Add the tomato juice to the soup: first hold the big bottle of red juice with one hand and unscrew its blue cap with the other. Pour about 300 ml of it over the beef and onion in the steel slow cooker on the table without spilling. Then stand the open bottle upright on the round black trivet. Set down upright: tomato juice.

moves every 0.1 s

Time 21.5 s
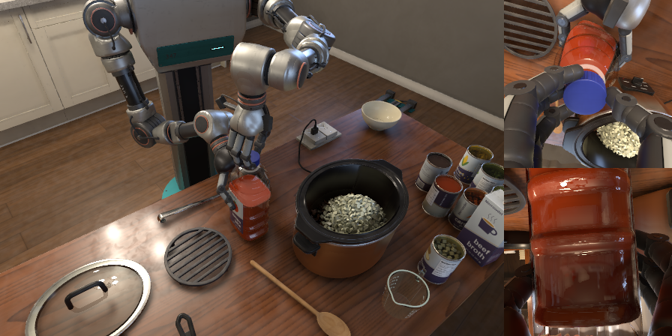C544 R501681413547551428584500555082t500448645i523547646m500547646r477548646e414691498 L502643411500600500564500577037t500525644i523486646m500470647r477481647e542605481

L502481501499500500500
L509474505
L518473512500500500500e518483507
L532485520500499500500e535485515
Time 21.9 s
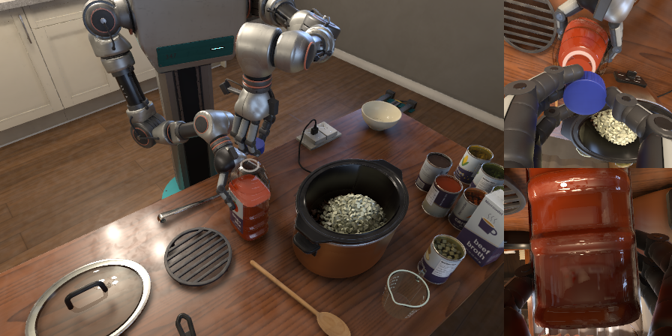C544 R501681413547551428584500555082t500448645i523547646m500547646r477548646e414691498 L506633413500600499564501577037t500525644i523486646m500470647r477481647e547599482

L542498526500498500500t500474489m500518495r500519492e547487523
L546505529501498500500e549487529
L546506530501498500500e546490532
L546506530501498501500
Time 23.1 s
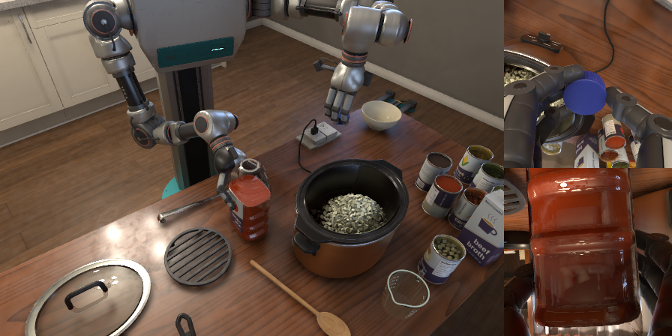C544 R501681413547551429584500555082t500448645i523547646m500547646r477547646e414691498 L565638451500600500556500583037t500525644i523486646m500470646r477481647e595599527

L546505529500498500500
L545506529500498499500
L545508529500498499500
L544512528501498500500
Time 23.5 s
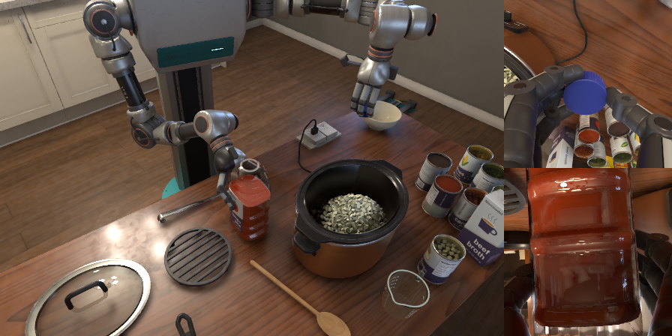C544 R501681413547551429584500555082t500448645i523547646m500547646r477547646e414691498 L586641464500600499554501584037t500525644i523486646m500470646r477481647e601601544

L541518526501498500500
L536528523500498500500
L530538519
L521545513500499499500i500506498r500520492
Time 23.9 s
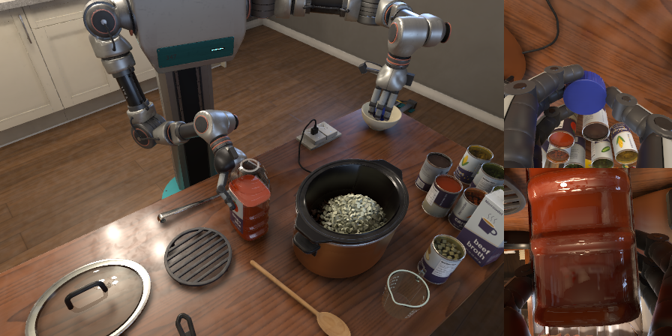C544 R501681413547551428584500555082t500448645i523547646m500547646r477547646e414691498 L602653474499600500552500586037t500525644i523486646m500470646r477481647e604605557

L513550508
L507553505
L502553502
L500553500
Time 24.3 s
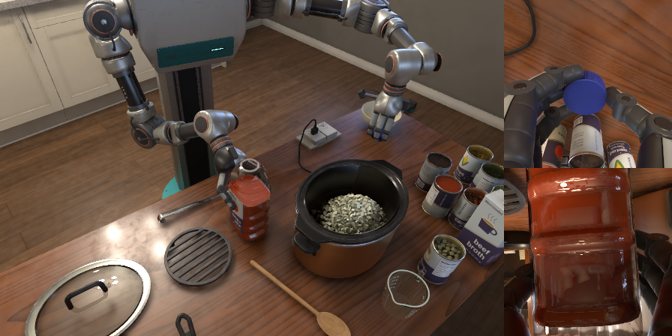C544 R501681413547551428584500555082t500448645i523547646m500547646r477547646e414691498 L605676477500600500551500586037t500525644i523486646m500470646r477481647e603613559

L500553500
L500550500
L499543500
L500532500
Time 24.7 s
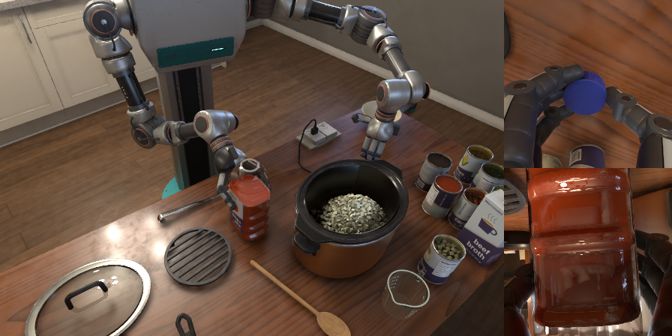C544 R501681413547551428584500555082t500448645i523547646m500547646r477547646e414691498 L605698477500600501551500586037t500525644i523486646m500470646r477481647e602621557

L500522500
L500515500
L500511500
L500506501
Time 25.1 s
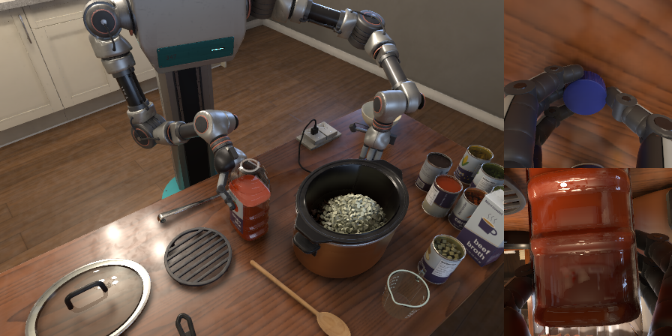C544 R501681413547551428584500555082t500448645i523547646m500547646r477547646e414691498 L605706477500600500551500586037t500525644i523486646m500470646r477481647e601624556

L500502501
hold
L500500500
R500499500 Lt500480493i500504499m500514497r500515494
R500491500 Lt500493498i500501499m500505499r500505498
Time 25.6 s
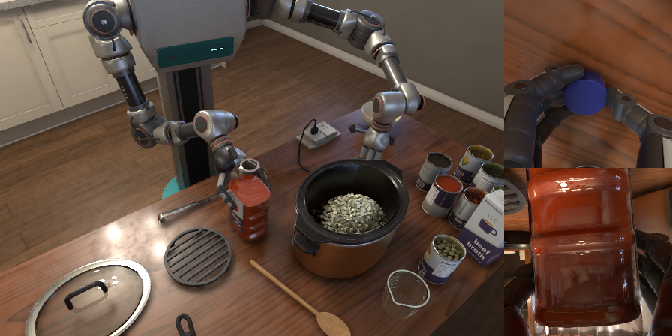C544 R501681413547552429584500555082t500448645i523547646m500547646r477548646e414691498 L605706477500600500551500586037t500525644i523486646m500470646r477481647e601624556

R500481500 Lt500501500i500499500m500499500r500499500
R500466501 Lt500501500i500499500m500499500r500499500
R499454502e508490475 Lt500501500i500498500m500498500r500499500
R499450500499500500500e509487470 Lt500502500i500497500m500498500r500498500
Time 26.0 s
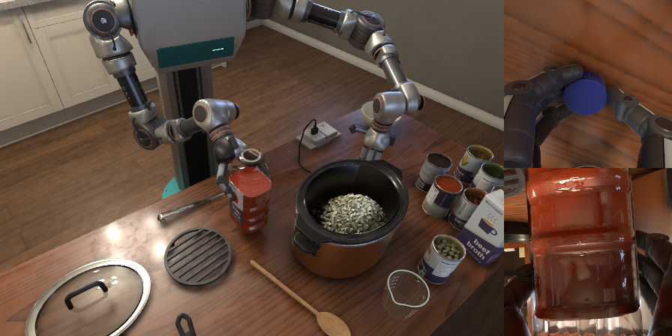C544 R501670413547552429584500555082t500448645i523547646m500547646r477548646e418689492 L605706477500600500551500586042t500527645i523485646m500468647r477479647e601624556

R500452496498499501500e515486474 Lt500506500i500491500m500494500r500493500
R502455489497498502500 Lt500512500i500479500m500489500r500483499
R502458480496496504500 Lt500516500i500468500m500485500r500476499
R503466470494493506500 Lt500516500i500467499m500483499r500473498
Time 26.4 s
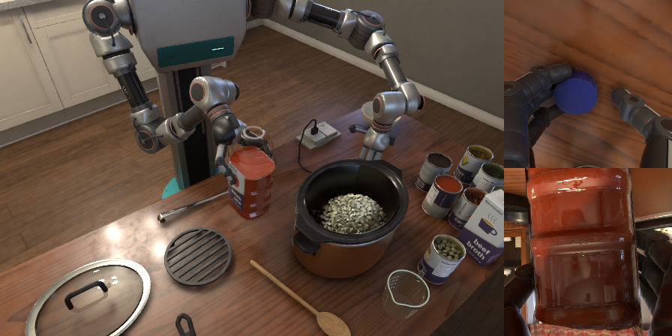C544 R502651407548551429581505558082t500448645i523547646m500547646r477548646e424682479 L605706477500600500551500586063t500536645i523470646m500456647r477465646e601623556

R502475462492492508500 L500499500t500510500i500470497m500487499r500477498
R503483458490491509500 L499493500i500493500m500496500r500495500
R503488456490491509500 L499486501i500505501m500503500r500504501
R503491455490490509500 L500479501m500506500r500508501
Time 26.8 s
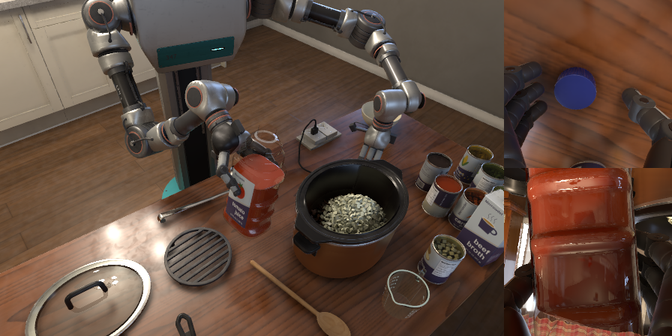C544 R504645389550549429571523566082t500448645i523547646m500547646r477548646e422673462 L605703476500600500551500586081t500546645i523448645m500447646r477449646e601622557

R504491456490490509500 L500472501t500501500i500506501m500506500
R506492461489491509500e493480475 L500462501m500505500
R509493468488493510500 L500455501498500499500
R512494476487495510500 L501452500494500495500i500501500
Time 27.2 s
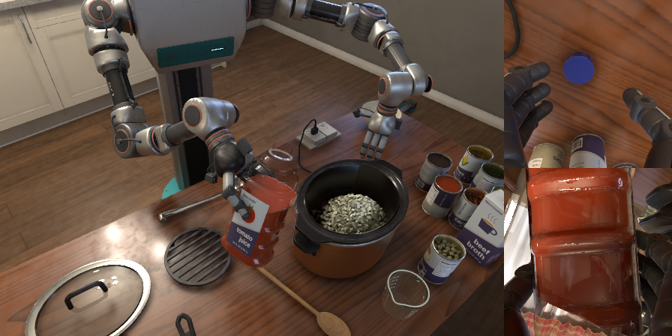C544 R508643370553546429557543570082t500448645i523547646m500548646r477548646e419663451 L605688476501600498551501586075t500547645i523454646m500454646r477454646e603617560

R516495484486496510500 L502454500491500491500
R518496490485497511500 L502461499489500488500e503482518
R520497494485498511500 L502468499488500488500
R521498498485498510500 L502472499488500488500
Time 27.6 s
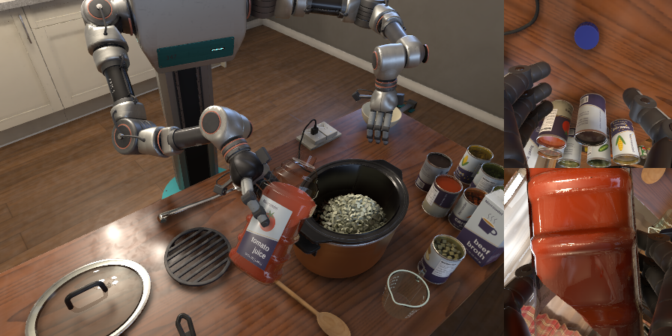C544 R516643364549540422545565562082t500448645i523548646m500548646r477548646e422658447 L607670475517597483552506585075t500547645i523455646m500454646r477454646e604609568

R522499501485499510500i500480499 L502475499488500488500
R522500502485500510500 L502476499488500487500
R523499503485500510500 L502476499488500487500
R524499504485499510500 L503475498487500487500
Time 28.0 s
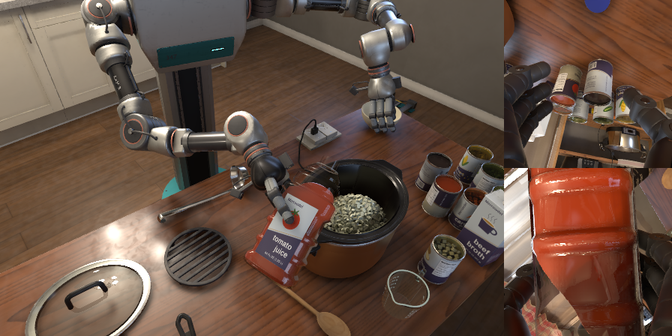C544 R526644363544530415533582547082t500449645i523549646m500549646r477549646e429654448 L609659474535587466553511584075t500547645i523455646m500454646r477454646e604607575

R523499504485499510500 L502475498487500488500
R521499503486500509500 L501477499488500489500
R519499503487500508500t500529497i500478498m500479498 L502480500490500489500
R515498503490500507500t500530496i500477498m500477498r500477498 L501485500492500492500
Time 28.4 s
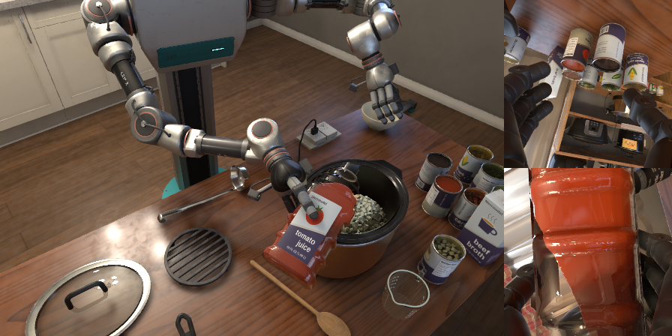C544 R536644363541519411521593529082t500450645i523549646m500549646r477549646e437650449 L610649472550572452556516581075t500547645i523455646m500454646r477454646e604605581

R509498503493500505500 L500490500495500495500
R504497502 L500494501497500497500
R500497502498499501500
hold
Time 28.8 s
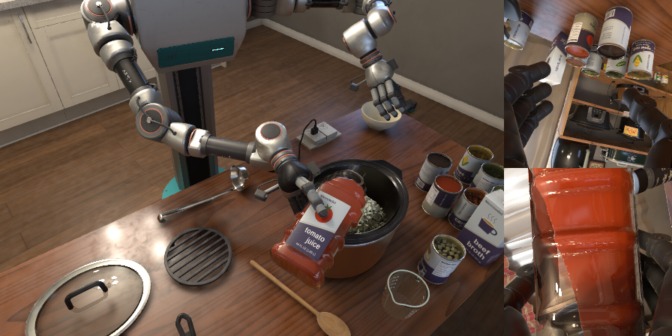C544 R538645364541515410517596524082t500450645i523549646m500549646r477549646e439649450 L611646472553567448557518580075t500547645i523455646m500454646r477454646e603605582

hold
hold
hold
R500495502498500500500 L499499502
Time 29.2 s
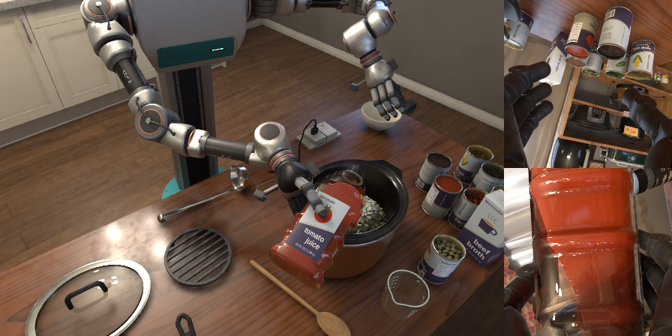C544 R538645364541516410517596524082t500450645i523549646m500549646r477549646e439649450 L610646472553567448557518581075t500547645i523455646m500454646r477454646e603605582

R500494503 L499499503
L499499503
hold
hold
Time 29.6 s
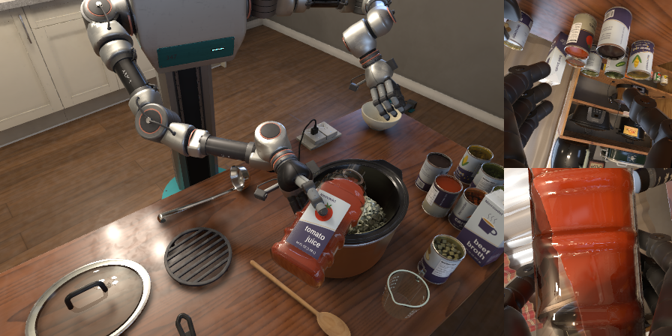C544 R538644364541515410517596523082t500450645i523549646m500549646r477549646e439649450 L610646472553567448557518581075t500547645i523455646m500454646r477454646e603605583

hold
hold
R499496502
hold
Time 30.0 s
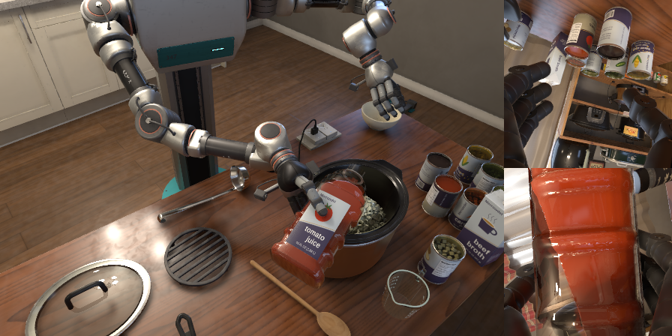C544 R538644364541515410517596523082t500450645i523549646m500549646r477549646e439649450 L610646472553567448557518581075t500547645i523455646m500454646r477454646e603605583

hold
hold
hold
hold
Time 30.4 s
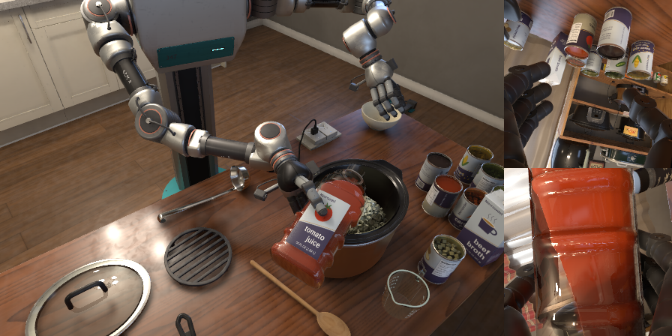C544 R538645364541515410517596523082t500450645i523549646m500549646r477549646e439649450 L610646472553567448557518581075t500547645i523455646m500454646r477454646e603605583

hold
hold
hold
hold
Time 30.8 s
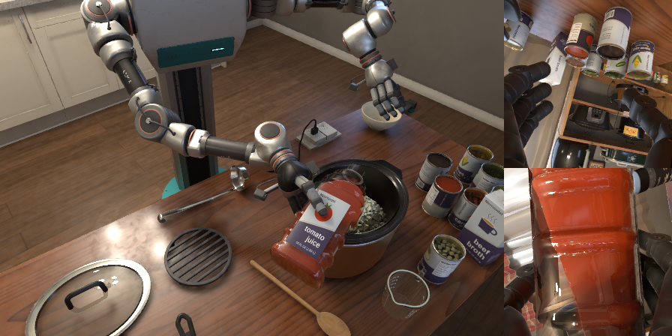C544 R538645364541515410517596523082t500450645i523549646m500549646r477549646e439649450 L610646472553567448557518581075t500547645i523455646m500454646r477454646e603605583

hold
R499496501497500502500
R498497501495500503500
R498497500494500504500
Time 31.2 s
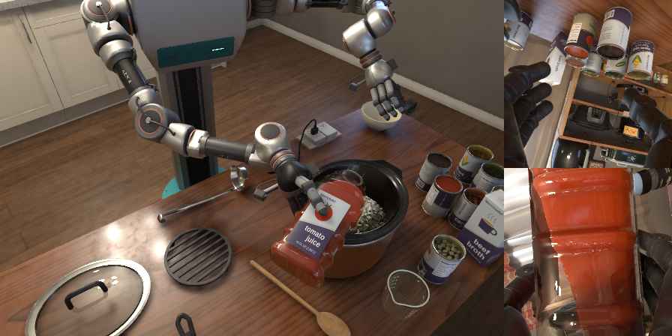C544 R538644364540513409515597521082t500450645i523549646m500549646r477549646e438649450 L610646472553567448557518581075t500547645i523455646m500454646r477454646e603605583

R498497500492500505500
R498496500492500505500
R498497501493500505500
R499497501494500504500
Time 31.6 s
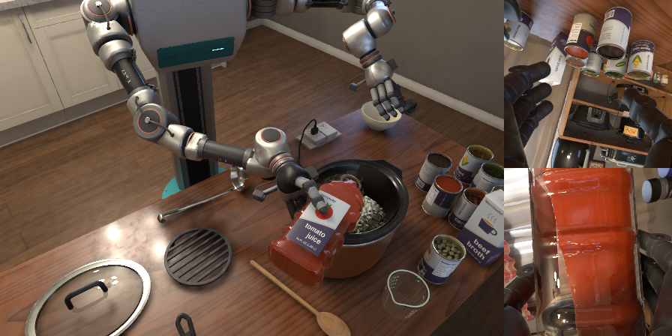C544 R538644363540507408507599511082t500450645i523549646m500549646r477549646e437649449 L610646472553567448557518581075t500547645i523455646m500454646r477454646e603605583

R499497500496500502500
R499496501498500501500
hold
R499497501499500500500
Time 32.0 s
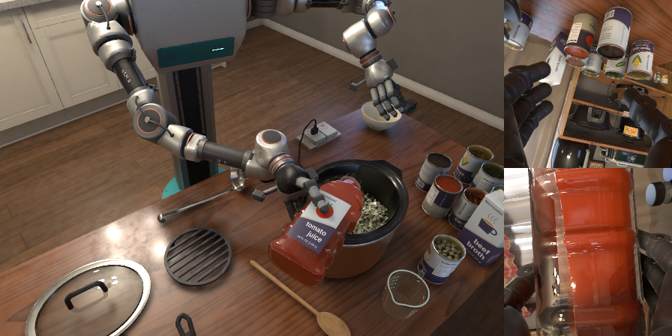C544 R538644363540505408505600507082t500450645i523549646m500549646r477549646e437648449 L610646472553567448557518581075t500547645i523455646m500454646r477454646e603605583

R499497501498500500500
hold
R499496502499500501500
hold
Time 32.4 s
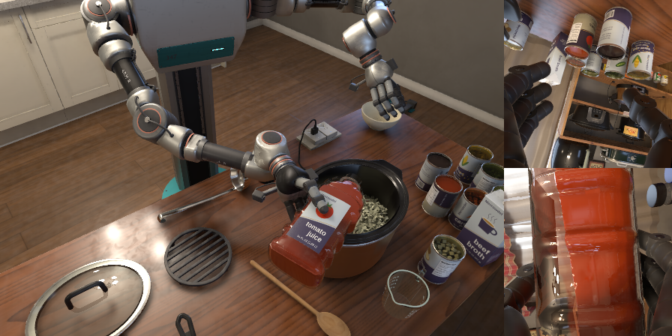C544 R537645363540504408504600506082t500450645i523549646m500549646r477549646e437648449 L610646472553567448557518581075t500547645i523455646m500454646r477454646e603605583

R499497501499500500500
hold
R500497501499500500500
hold
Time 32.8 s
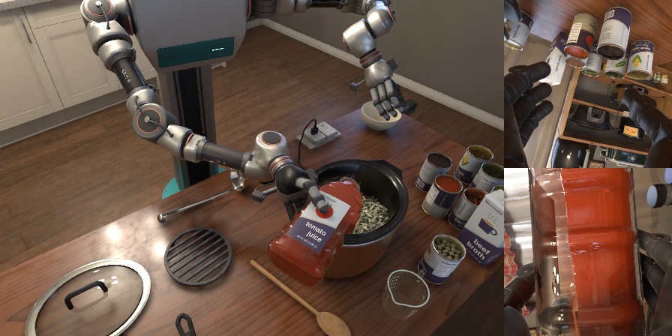C544 R537645363540504408504600505082t500450645i523549646m500549646r477549646e437648449 L610646472553567448557518581075t500547645i523455646m500454646r477454646e603605583

R499496502499500501500
hold
R499497501499500500500
R500497501498500500500
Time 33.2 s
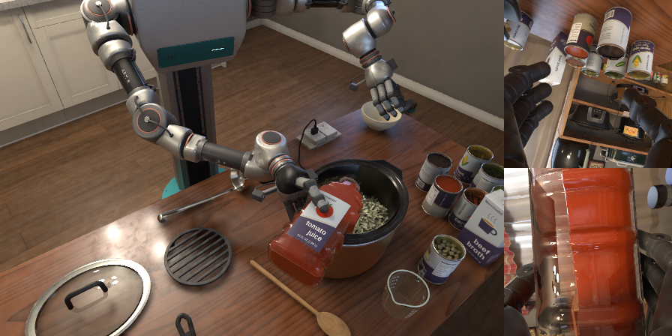C544 R537645363540503408503600505082t500450645i523549646m500549646r477549646e437648449 L610646472553567448557518580075t500547645i523455646m500454646r477454646e603605583

hold
hold
hold
R499497501499500500500
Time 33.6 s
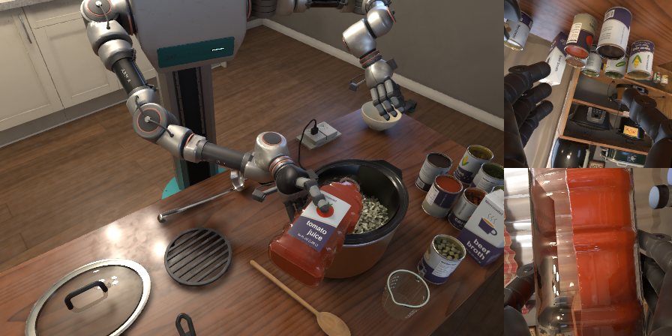C544 R537644363540502408503600504082t500450645i523549646m500549646r477549646e437648449 L610646472553567448557518581075t500547645i523455646m500454646r477454646e603605583

R499497501499500501500
hold
R499497501499500500500
hold
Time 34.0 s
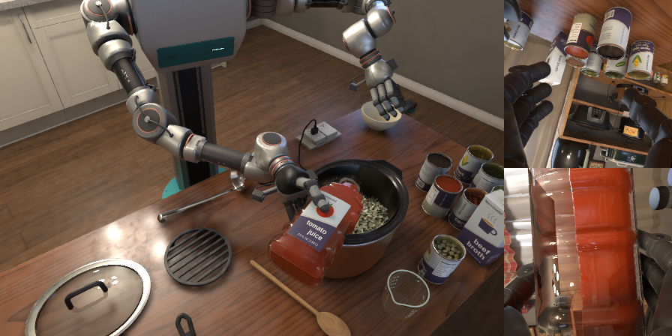C544 R537644363540502408502600503082t500450645i523549646m500549646r477549646e437648448 L610646472553567448557518581075t500547645i523455646m500454646r477454646e603605583

R499497501499500500500
R500497502499500501500
hold
R500497501499500500500
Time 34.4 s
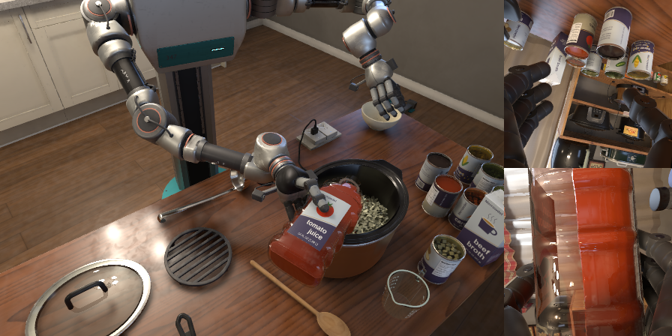C544 R537644363539502408501600502082t500450645i523549646m500549646r477549646e437648448 L610646472553567448557518581075t500547645i523455646m500454646r477454646e603605583

hold
R499497501500500499500
R499497502503500498500
R500497502506500496500
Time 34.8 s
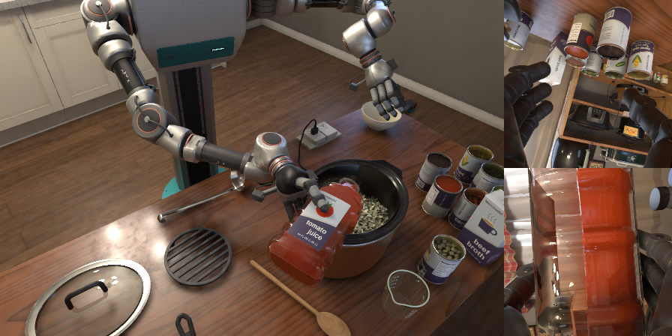C544 R537644363539503408502600504082t500450645i523549646m500549646r477549646e437648448 L610646472553567448557518580075t500547645i523455646m500454646r477454646e603605583

R501497503508500493500
R501497503509500492500
R501497503510500493500
R501496504508500494500
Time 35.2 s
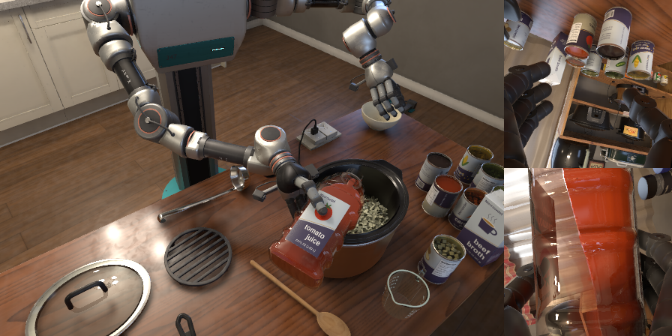C544 R538645364540512409513597518082t500450645i523549646m500549646r477549646e438649450 L610646472553567448557518580075t500547645i523455646m500454646r477454646e603605583

R501496504505500496500
R501496503502500498500
hold
hold
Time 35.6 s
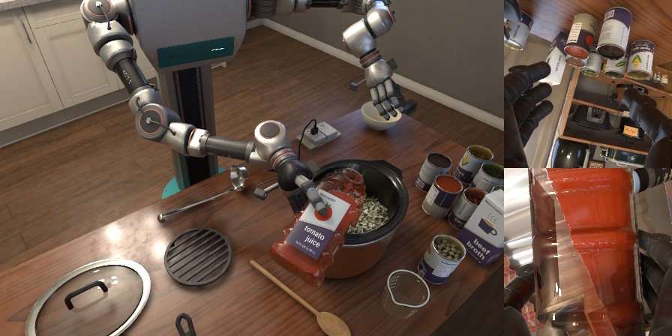C544 R538644364541515410517596524082t500450645i523549646m500549646r477549646e439649450 L610646472553567448557518581075t500547645i523455646m500454646r477454646e603605583

hold
hold
hold
hold
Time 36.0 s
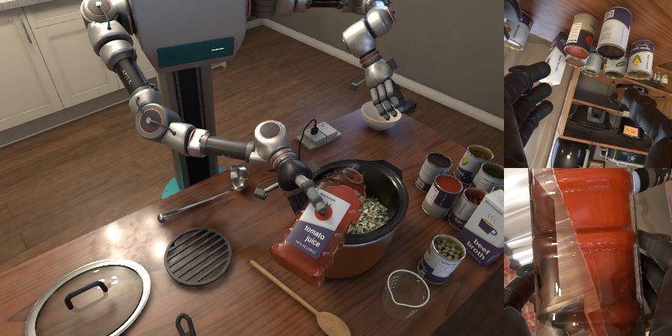C544 R538644364541515410517596524082t500450645i523549646m500549646r477549646e439649450 L610646472553567448557518581075t500547645i523455646m500454646r477454646e603605583

hold
hold
hold
hold
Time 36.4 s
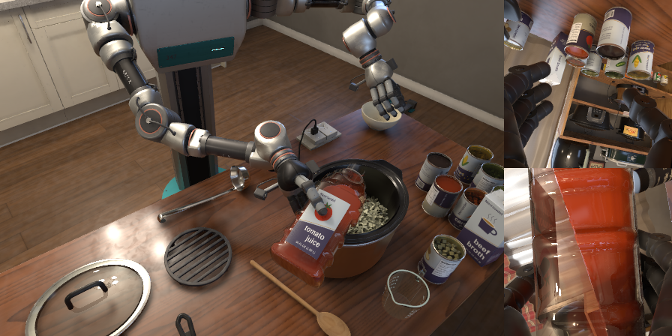C544 R538644364541515410517596524082t500450645i523549646m500549646r477549646e439649450 L610646472553567448557518581075t500547645i523455646m500454646r477454646e603605583

hold
R496496499502500498500
R492494497505500496500
R486493495508500494500
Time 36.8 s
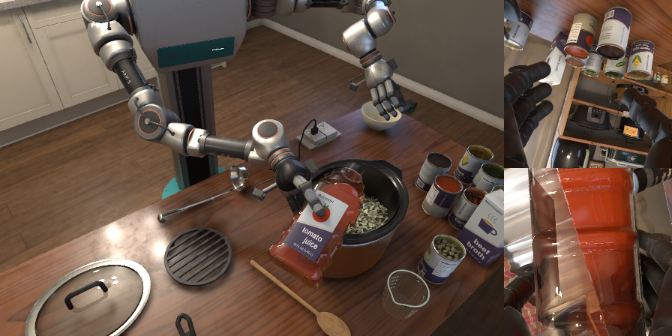C544 R537644363541518411520594528082t500450645i523549646m500549646r477549646e438649450 L610646472553567448557518580075t500547645i523455646m500454646r477454646e603605583

R482491493511500492500
R480490491513500490500
R480490491513500490500
R480490491513500490500
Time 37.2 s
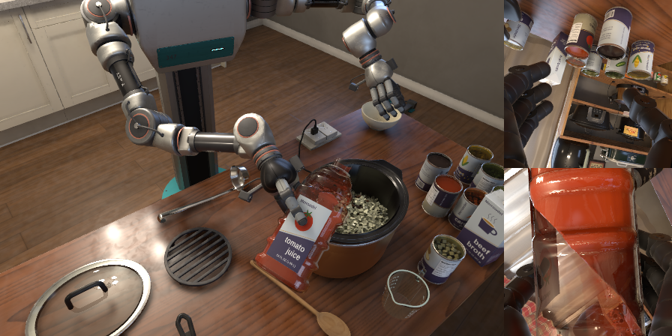C544 R528641359545529416533582546082t500450645i523549646m500549646r477549646e432650447 L610646472553567448557518580075t500547645i523455646m500454646r477454646e603605583

R479490491514500490500
R478490491514500490500
R477490493514500490500
R474492496514499490500
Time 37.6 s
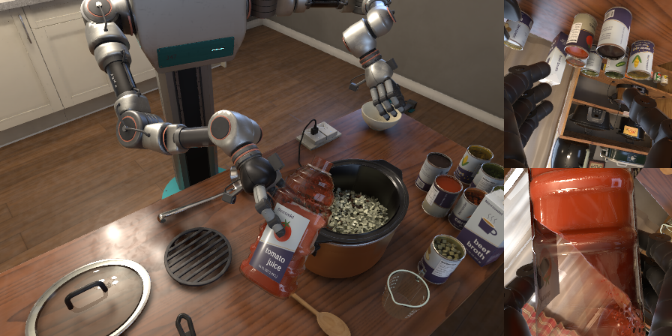C544 R519638355551540424545563564082t500450645i523549646m500549646r477549646e427650444 L610646472553567448557518580075t500547645i523455646m500454646r477454646e603605583

R471494499514497491500
R468496505514495492500
R464499512513493493500
R459504521512490494500e462517501
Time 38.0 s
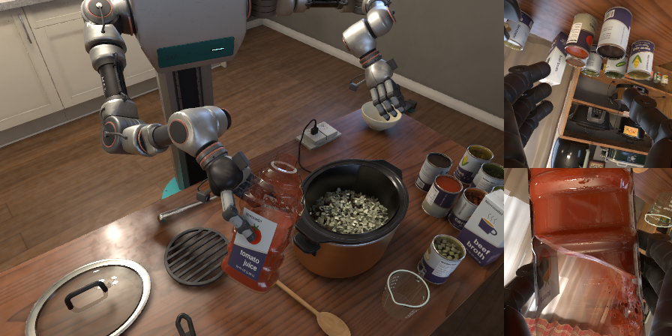C544 R506638357562549438547540579082t500449645i523548646m500549646r477549646e414654441 L610646472553567448557518580075t500547645i523455646m500454646r477454646e603605583

R456506527512488495500
R456508531511487496500
R456509531511487496500
R456509530512487496500e455512508
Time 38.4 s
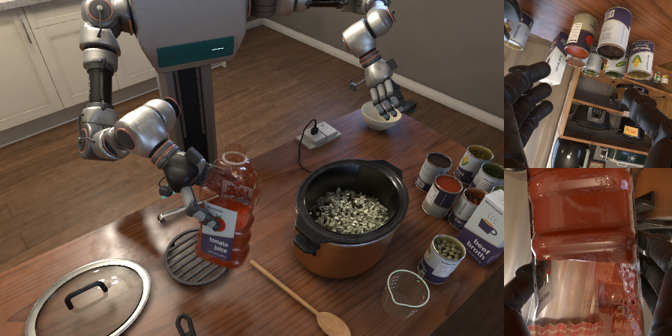C544 R487643370575552460533522592082t500449645i523548646m500548646r477549646e394661444 L610646472553567448557518580075t500547645i523455646m500454646r477454646e603605583

R456510530512486496500e458510510
R458515529511487496500
R462522525510489496500
R474533518507492498500
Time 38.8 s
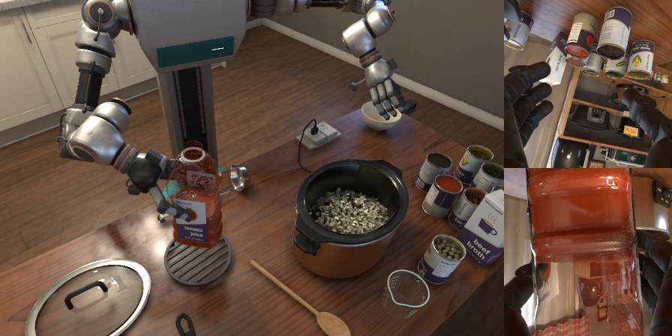C544 R469650383584552484517504599082t500448644i523548646m500548646r477548646e377666450 L610646472553567448557518580075t500547645i523455646m500454646r477454646e603605583

R485542510504495499500
R494544504e494515518
R498539502501499500500e500514516
R499529501e500509511
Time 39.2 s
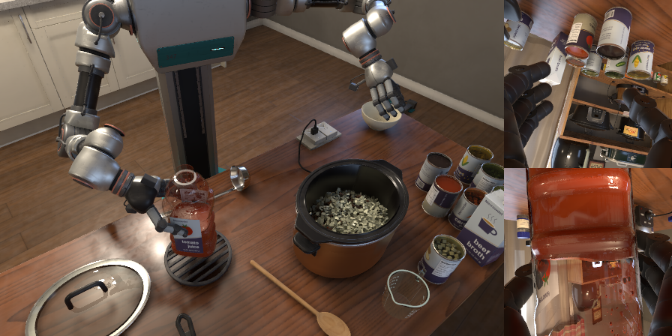C544 R465669385585552490512500599082t500448644i523547646m500548646r477548646e373673458 L610646472553567448557518580075t500547645i523455646m500454646r477454646e603605583

R499518501
R499511501
R500508501
R500503501
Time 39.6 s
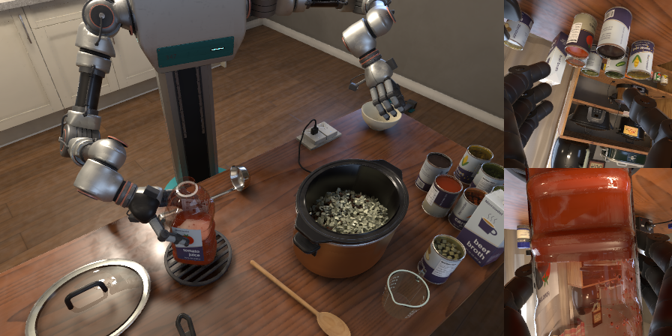C544 R465676385585552490512500599082t500448644i523547646m500548646r477548646e373674460 L610646472553567448557518580075t500547645i523455646m500454646r477454646e603605583

hold
R499498501
hold
hold
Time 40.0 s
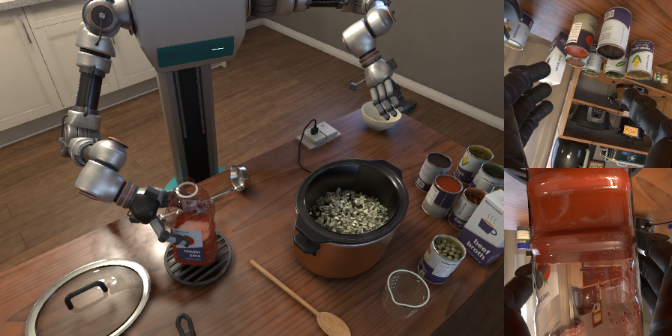C544 R465677385585552490512500599082t500448644i523547646m500548646r477548646e373675460 L610646472553567448557518580075t500547645i523455646m500454646r477454646e603605583

hold
R499499500
hold
R500499500
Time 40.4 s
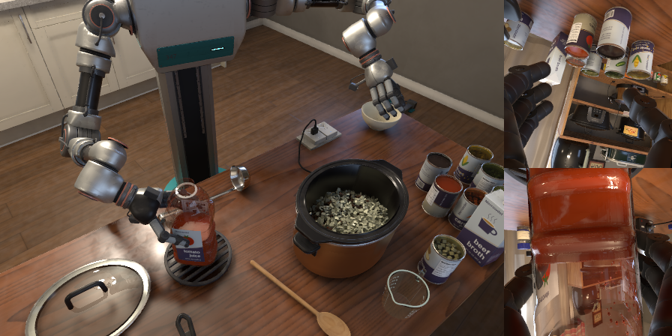C544 R465677385585552490512500599082t500448644i523547646m500548646r477548646e373674460 L610646472553567448557518580075t500547645i523455646m500454646r477454646e603605583

hold
hold
hold
hold
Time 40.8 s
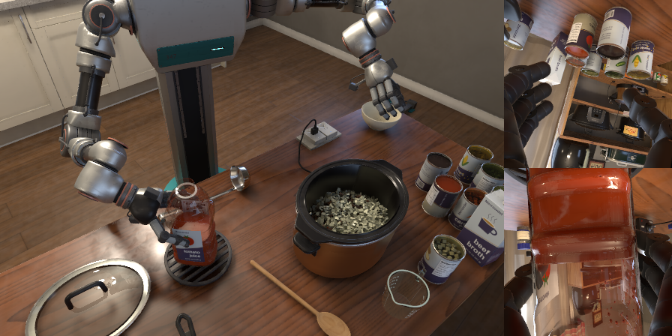C544 R465677385585552490512500599082t500448644i523547646m500548646r477548646e373674460 L610646472553567448557518580075t500547645i523455646m500454646r477454646e603605583

R500501501t500520500i500487500m500487500r500487500
Rt500503500i500498500m500498500r500498500
Rt500499500i500501500m500501500r500501500
Rt500499500i500502500m500502500r500502500
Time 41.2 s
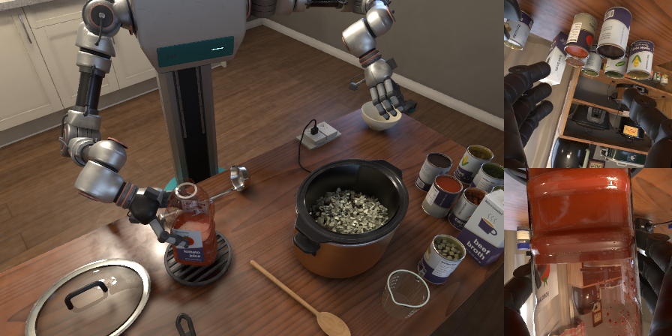C544 R465677385585552490512500599085t500446644i523548646m500549646r477549646e373674460 L610646472553567448557518580075t500547645i523455646m500454646r477454646e603605583

R501500500t500499500i500502500m500502500r500502500
Rt500499500i500503500m500503500r500503500
Rt500494500i500507500m500507500r500507500
R500500500t500489500i500512500m500512500r500512500
